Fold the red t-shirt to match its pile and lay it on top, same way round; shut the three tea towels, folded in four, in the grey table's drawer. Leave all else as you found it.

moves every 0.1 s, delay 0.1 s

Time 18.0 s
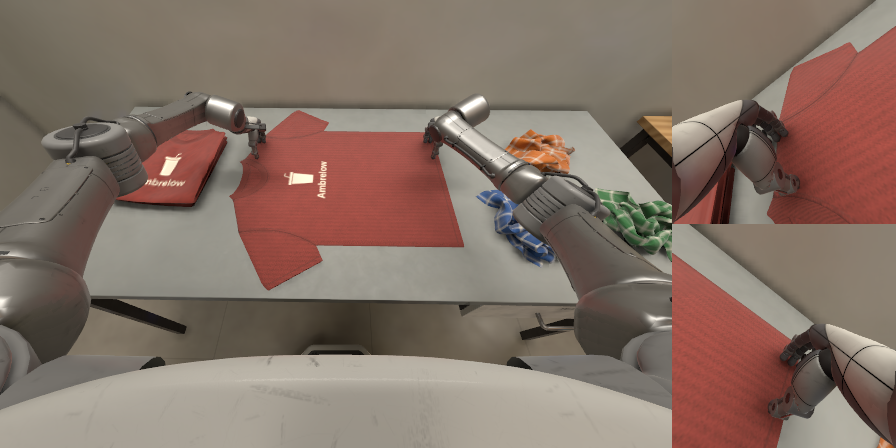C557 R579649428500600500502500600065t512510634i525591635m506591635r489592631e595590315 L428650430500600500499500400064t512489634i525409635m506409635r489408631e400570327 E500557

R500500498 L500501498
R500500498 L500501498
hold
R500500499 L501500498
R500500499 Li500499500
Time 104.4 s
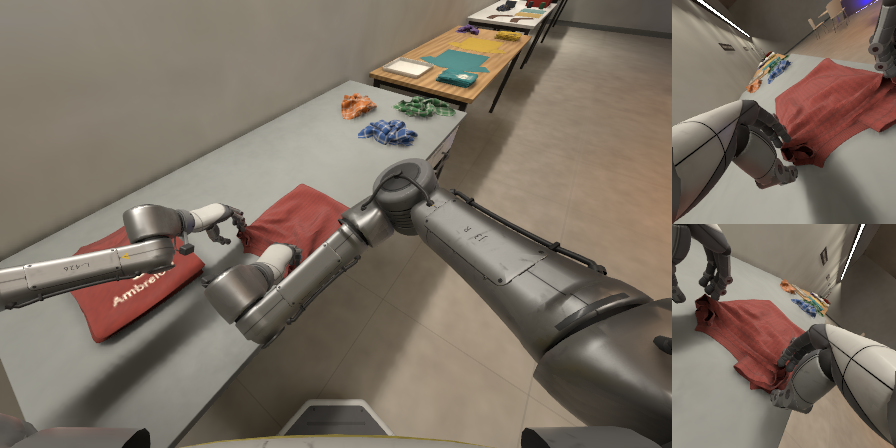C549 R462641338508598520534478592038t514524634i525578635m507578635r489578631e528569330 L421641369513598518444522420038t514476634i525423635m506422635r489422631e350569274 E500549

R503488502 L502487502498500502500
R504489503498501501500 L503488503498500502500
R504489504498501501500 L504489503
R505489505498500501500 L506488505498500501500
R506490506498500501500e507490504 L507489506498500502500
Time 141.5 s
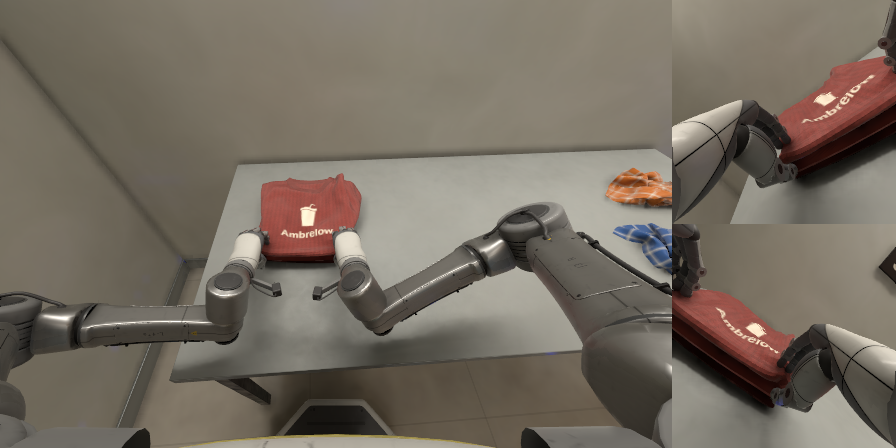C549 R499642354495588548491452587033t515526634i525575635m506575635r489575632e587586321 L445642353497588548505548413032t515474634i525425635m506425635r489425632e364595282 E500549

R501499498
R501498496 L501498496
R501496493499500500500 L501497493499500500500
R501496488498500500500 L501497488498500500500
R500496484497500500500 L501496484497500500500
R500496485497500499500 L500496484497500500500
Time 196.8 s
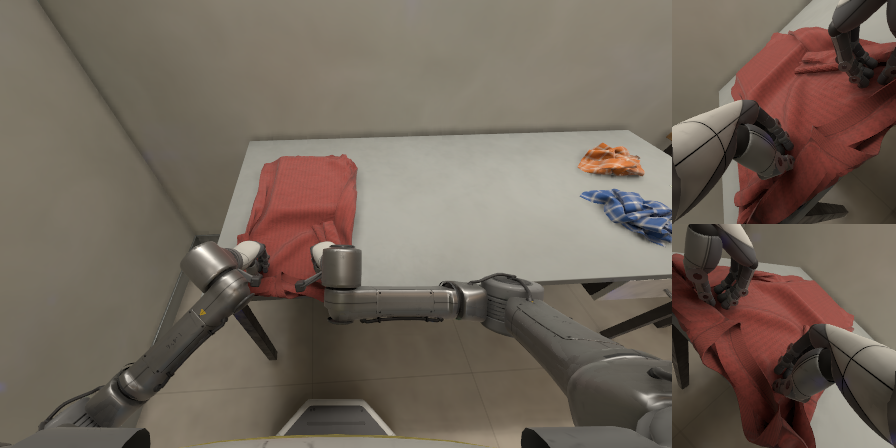C549 R486652340500600501470499595007t517539635i525562636m507562635r489563632e581616301 L443653343500600501481501402007t517462634i525438635m507438635r489437631e389632251 E500549

R502499488501500501500 L501499488501500500500
R501499488501500501500 L501499488
R501499487 L501499487501500500500
R501499487501500500500 L501499487501500500500
R502499487 L501499487
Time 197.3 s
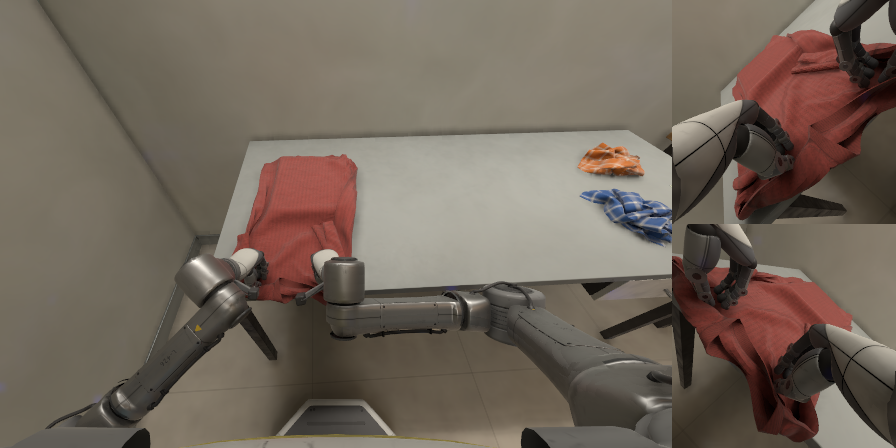C549 R487652334499600502470497595007t517539634i525562636m507562635r489563632e582618298 L443653337500600503481503402007t517462634i525438635m507438635r489437631e389632244 E500549

R502500487501500500500e502502496 L501500486501500500500
R502500487501500501500e502502496 L501499487
R501500487e502503496 L501499487501500500500
R501500487501500500500 L501500488501500499500
R501499487 L501500488501500499500
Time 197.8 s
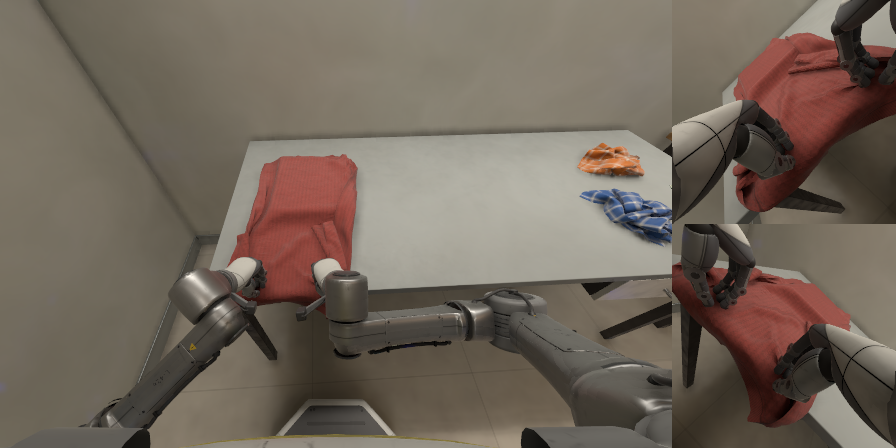C549 R487652327498600504470495595007t517539634i525562636m507562635r489563632e583620295 L443653330501600505481505402007t517462634i525438635m507438635r489437631e388632236 E500549

R502499488501500500500 L501499488501500500500e496497489
R502500488501500500500 L501500487501500500500e496497489
R502501488501500501500 L501500488501500500500e498499488
R501501488501500501500 L501500488e500500487
R501500488 L500500488501500500500
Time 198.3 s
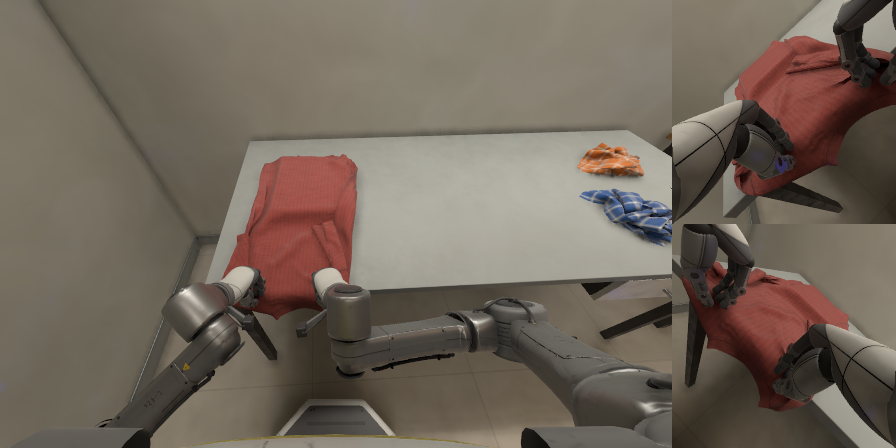C549 R488652321497600507470493595007t517539634i525562636m507562635r489563632e584623292 L443653324501600507481507402007t517462634i525438635m507438635r489437631e387632229 E500549

R501501488501500500500 L500501488
R502501488 L501501488501500500500
R502502488501500500500 L501500488
R501502488 L501501488501500500500
R501502488501500500500 L501501488502500500500
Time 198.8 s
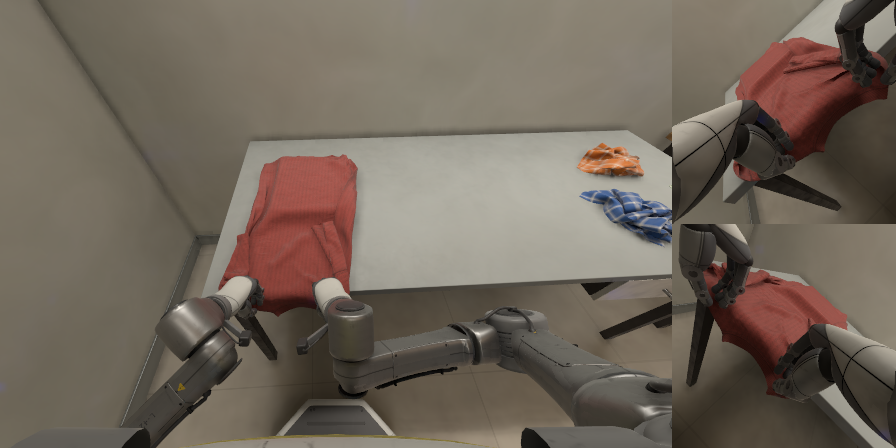C549 R488654316497600508470491595007t517539634i525562636m507562635r489563632e583625288 L443654318501600508482509402007t517462634i525438635m507438635r489437631e387631222 E500549

R502502488 L501501488
R502502490501500501500 L500501490
R501501493e502500499 L500501493
L501500496
hold
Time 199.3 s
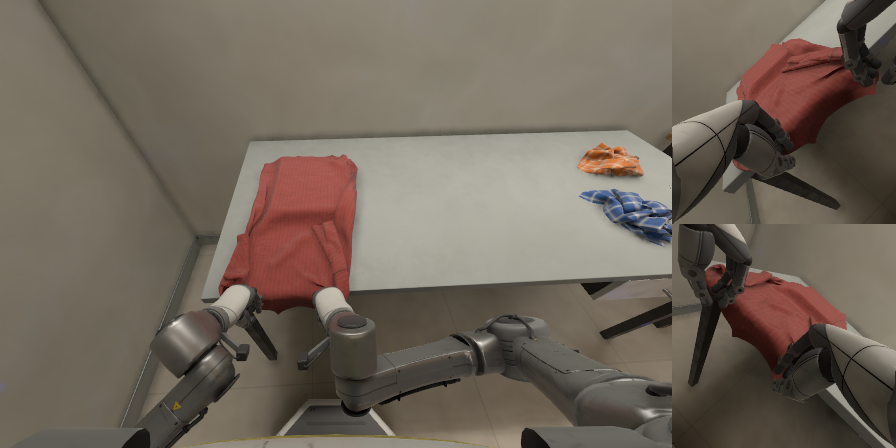C549 R489654312496599510470490595007t517539634i525562636m507562635r489563632e584626286 L443655314502600510481510402007t517462634i525438635m507438635r489437631e388630216 E500549

hold
hold
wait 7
Le480490511
Le460479524
Le454473532
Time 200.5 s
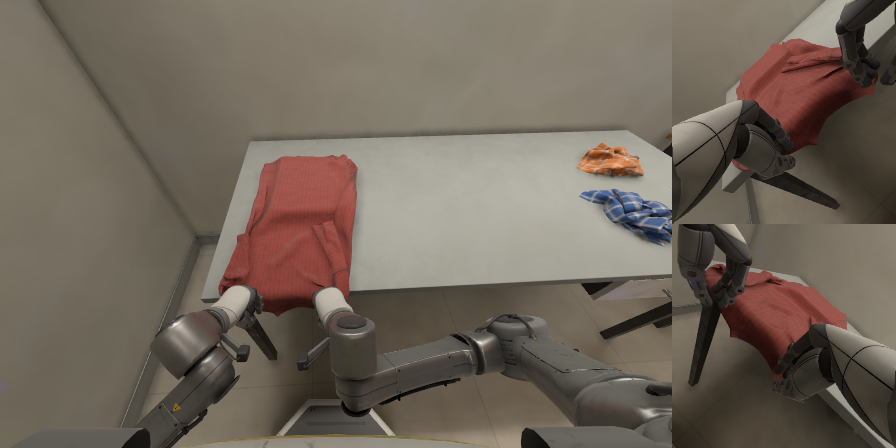C549 R488654312496599509470490595007t517539634i525562636m507562635r489563632e584626286 L443655314501600510481510402007t517462634i525438635m507438635r489437631e380626221 E500549

Le458471534
Le461469536
Le466468538
L501499499500501499500e470467539
Le475466540
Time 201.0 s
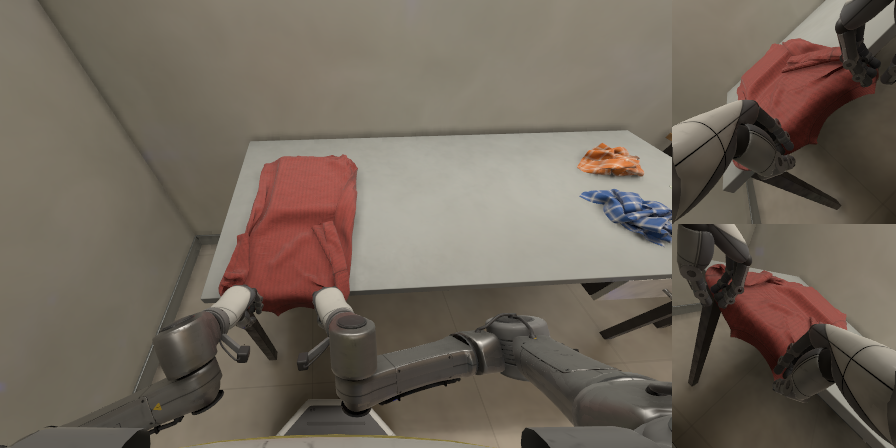C549 R489654312497599509470490595007t517539634i525562636m507562635r489563632e584626286 L443655314501599510482510402007t517462634i525438635m507438635r489437631e361610240 E500549

Le480467540
Le484468540
Le488469539
Le492470538
R501499499i500501499m500501500r500501500 Lt500502500i500498500m500498500r500498500e495471537
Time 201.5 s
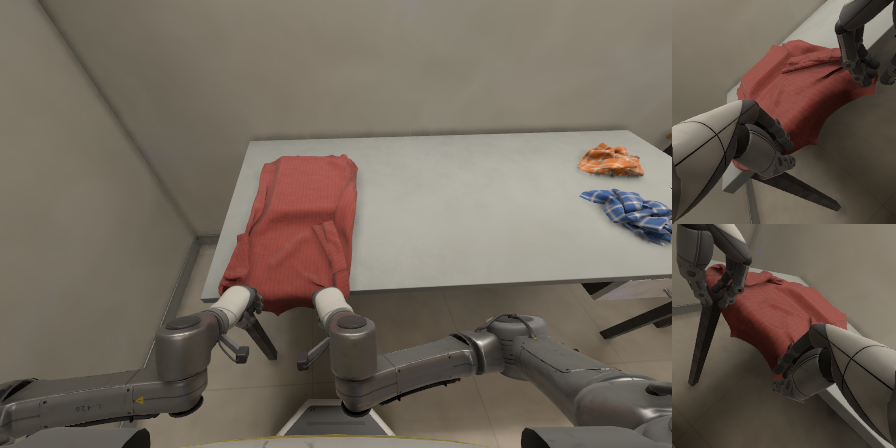C549 R489654311497599509470490595007t517539634i525562636m507562635r489563632e584626286 L443655314502599511481511402007t517462634i525438635m507438635r489437631e354597256 E500549

R501496499t499496500i500504499m500504500r500504500 L500496500498502501500t499505500i500494500m500494500r500494500
R501492499t499493500i500508500m500508500r500508500 L500493501496505501500t499508500i500491500m500491500r500491500e496480517
R501486499t498490499i500510500m500510500r500510500 L500489501494509502500t498510500i500490500m500490500r500490500
R502483500t499491499i500509500m500508500r500508500 L500486502492512503500
R503482501t499495500i500505500m500505500 L499485504492513503500e495452532
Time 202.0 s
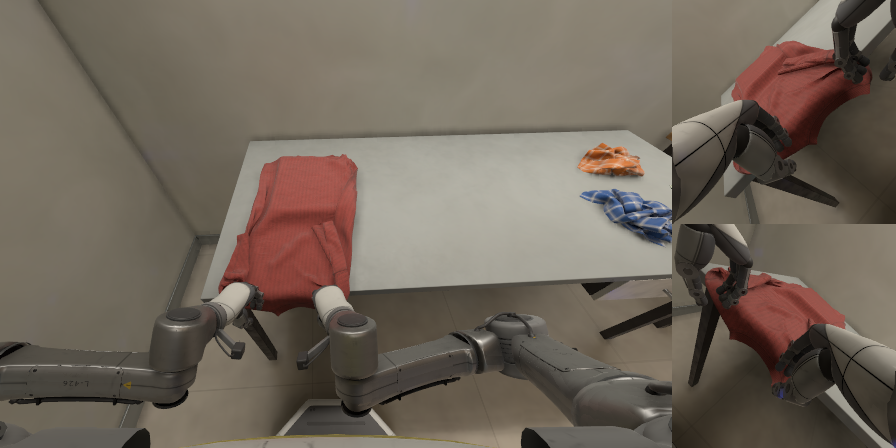C549 R489651311496599510470490595022t515532634i525570635m507570635r489571632e584626287 L443652314501600506474506404025t515470634i525429635m507429635r489428631e352584268 E500549

R503483502 L498485505492513502500e501433546
R504483503 L495485506493512502500e502433538
R504482503500499499500 L494483506494512502500e502445522
R506479507500498499500 L492482508496512501500e500456508
R508477513499497500500 L489480512498512500500e496462497
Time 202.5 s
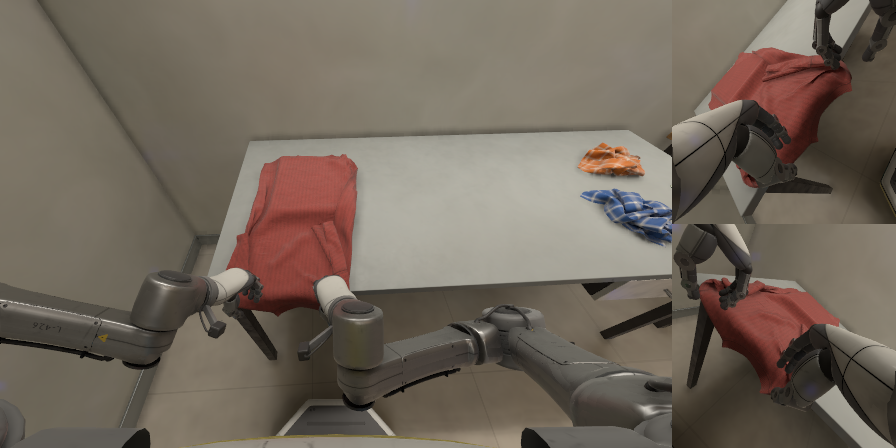C549 R490641313497600509469490595032t515527634i525575635m507575635r489575632e583623291 L440644316495600493451492413032t515474634i525426635m507425635r489425631e351552284 E500549

R511477520499497500500 L487480517500512499500
R513476526499498499500 L485479522501513499500
R514476531499498499500 L483479525501513499500
R513478533499497500500e516476520 L482480526501512499500
R511481534499497500500e516476518 L484483526501512499500
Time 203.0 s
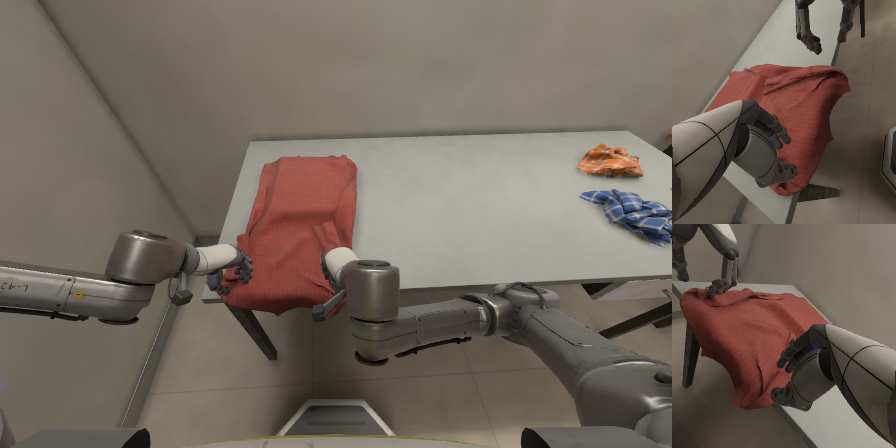C549 R496631325498600507465493593032t515527634i525575635m507575635r489575632e588615298 L433635326495600494433493426032t515474634i525426635m507425635r489425631e349538280 E500549

R510484534499498500500e513478515 L485486527501512499500
R506489534499497500500 L488490526501512499500
R503495533499496500500 L490495524501511500500
R500497532499496500500 L492498522501510500500e516480522
R499499531499496500500 L493499521501510499500e521477526
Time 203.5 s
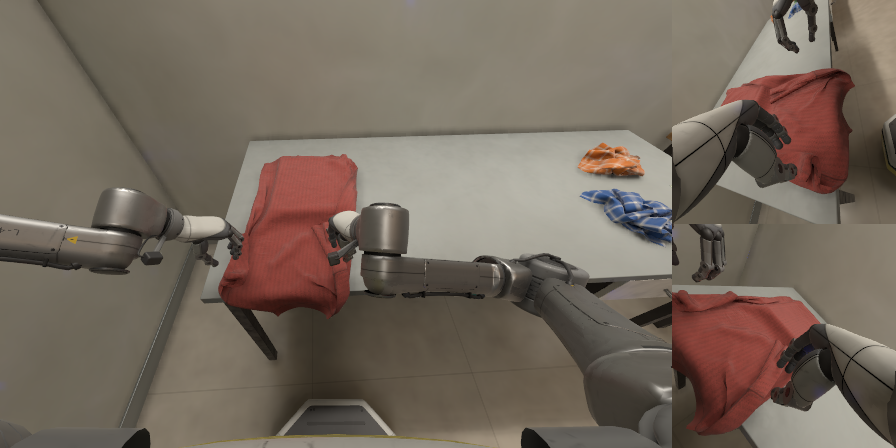C549 R499624345498600503458496591032t515527634i525575635m507575635r489575632e594602307 L425629342497600497418496444032t515474634i525426635m507425635r489425631e355521286 E500549

R499499527500496500500 L496499517501509499500e529471532
R500499522500497500500 L497498515501507500500e534468533
R500499518500497500500 L494500518502504502500e517490519
R500500517500497500500 L495500515501504501500e490521499
R498499523500497500500 L495501510499507500500e501514509
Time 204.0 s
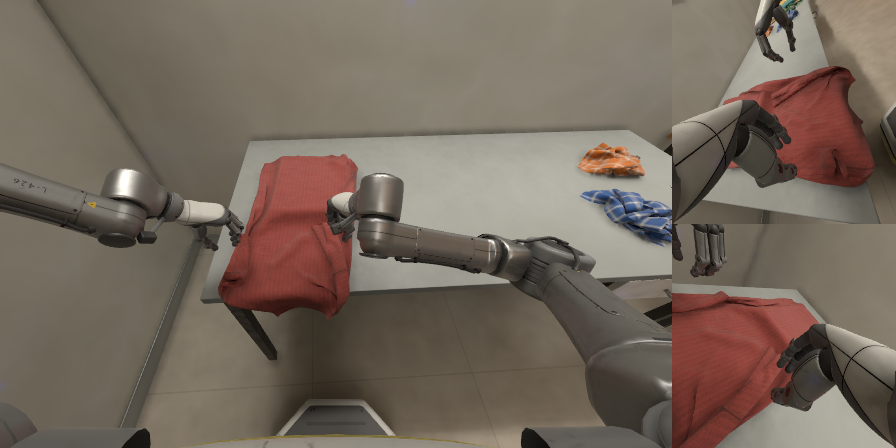C549 R498624357499600501452498588032t515527634i525575635m507575635r489575632e593597311 L422629352498600501411498454032t515474634i525426635m507425635r489425631e364514296 E500549

R497498530499496500500 L492503509498510499500e510505515
R499499529499496500500 L495501513499509499500e511504515
R501499522500497500500 L500498513500507499500e472547483
R501499512 L501499506500504499500e469546479
Le478530483
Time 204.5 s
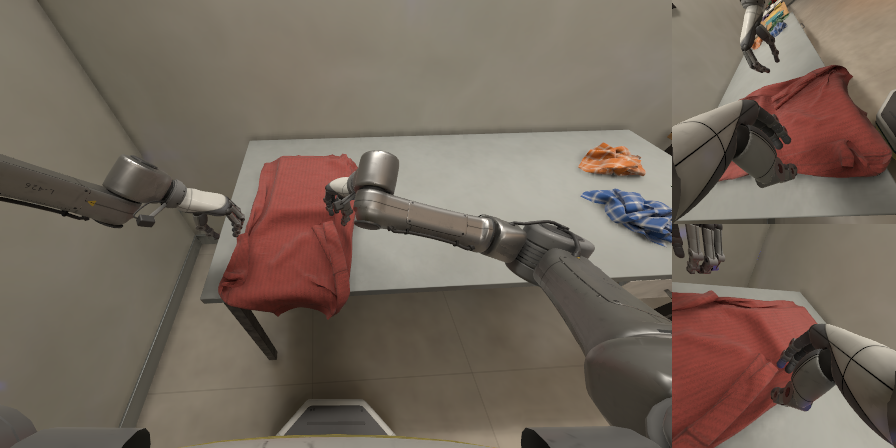C549 R498623371500600500447500585032t515527634i525575635m507575635r489575632e591592315 L423628358501600500405501468032t515474634i525426635m507425635r489424631e361524296 E500549

L493501500e493508494
L502498500e498500498
Le498500498
Le498499497
Le498499497
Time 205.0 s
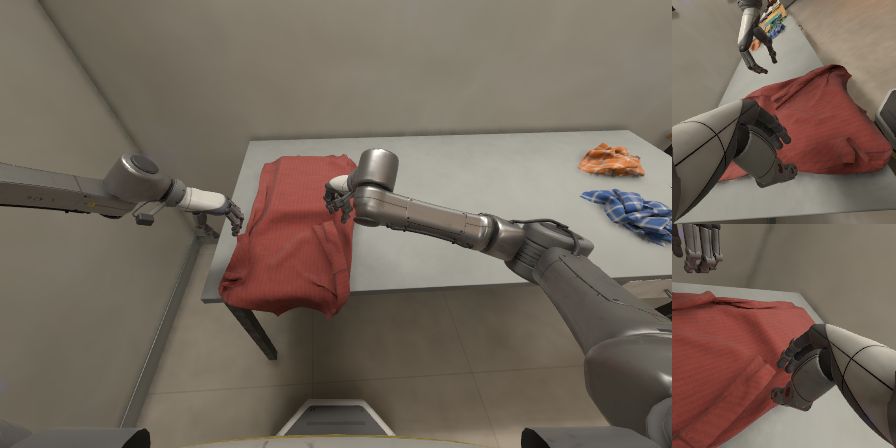C549 R498623371500600500447500585032t515527634i525575635m507575635r489575632e592592315 L421629359500600500405500468032t515474634i525426635m507425635r489424631e360527295 E500549

Le498499497
Le498499497
Le498499497
Le498499497
R501499498 Le498499497
R501499498 Le498499497
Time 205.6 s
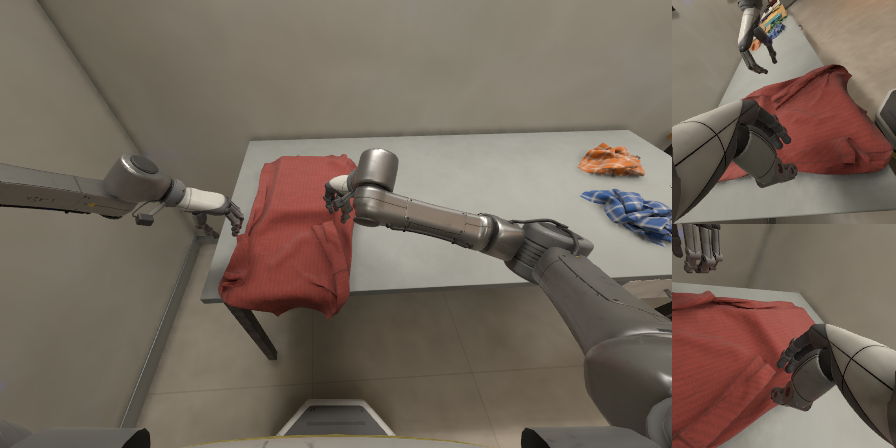C549 R498623371500600500447500585032t515527634i525575635m507575635r489575632e592592315 L421629359500600500405500468032t515474634i525426635m507425635r489424631e360527295 E500549

Le498499497
Le498499497
Le498499497
Le498499497
Le498499497
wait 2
R498500501500497500500t501504500i500498500m500497500r500497500 L501499496t500499500i500499500m500499500r500501500
R495502503500493500500i500496500m500495500r500496500 L500500492500501500500t501494499i500501500m500501500
R492504505500489500500i500499500m500499500r500496500 L500501489500503500500t500499500i500500501
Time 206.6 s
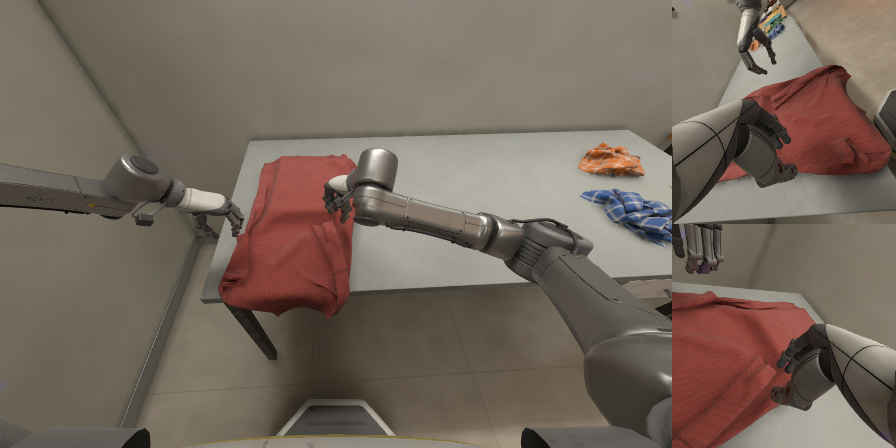C549 R497624372500600500444500583028t515529634i525573635m507573635r489573632e591592315 L421629358500600500405500468032t515473634i525425635m507425635r489425631e360527295 E500549

R490506506500487500500t501510498i499495499m500498499 L500502487500503500500t500497499i500501500m500500501
R490507507500486500500t500500499i500500501m499500500 L500503486500503500500t500502500m500500501
R490508507500485501500t500506498i500496499m500497499 L499505486500503500500
R490509507501485501500t499496501i501500500m500500501 L499505487500503500500
R491509506501485501500t499500500i500498499m500501500 L500506487500503500500
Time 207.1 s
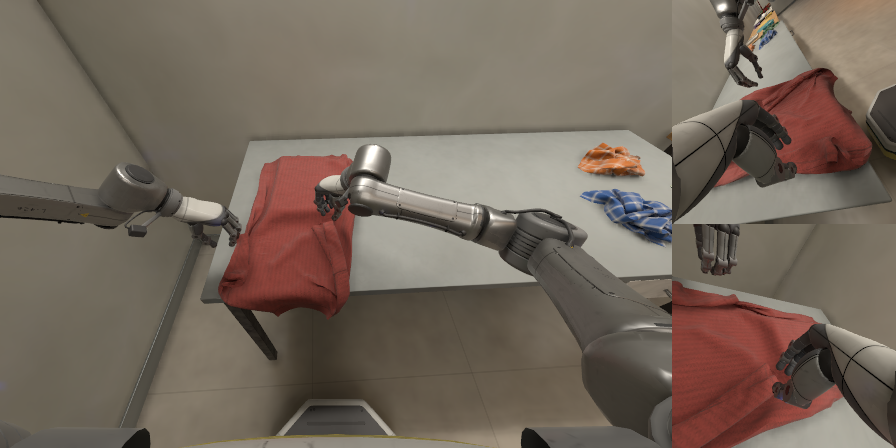C549 R491629376500600500424500565018t516535633i525569635m506570635r489570632e588589319 L420631351500600500404500474029t515472634i525426635m507426636r489425631e357528291 E500549

R491509505500485500500t500506499i499495499m500499500 L501506488500504500500
R491510505500485500500t500498501i500501501m500499500 L501507489500504501500
R491510505500486501500 L500507490500503501500
R492510504500486501500 L501507490500503500500
R492510504501485501500i500501500 L501507490500503500500
